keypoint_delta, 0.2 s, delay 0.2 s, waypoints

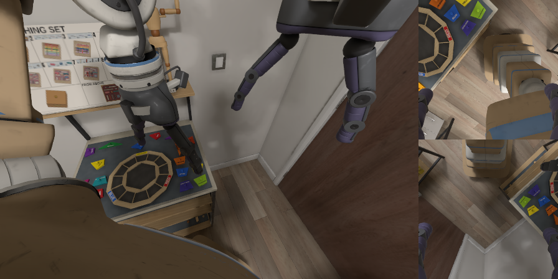R 110 121 164, 0 100 0, -88 0 48, 126, tips 0 -74 146, 0 74 147. L -87 225 178, 0 100 0, 88 0 -48, 126, tips 0 75 146, 0 -74 147. Base. Camera 651, 0 72 69, 100 0 0

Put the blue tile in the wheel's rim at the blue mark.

R500500500500500500500500500 L500500500500500500500500500 B490515412
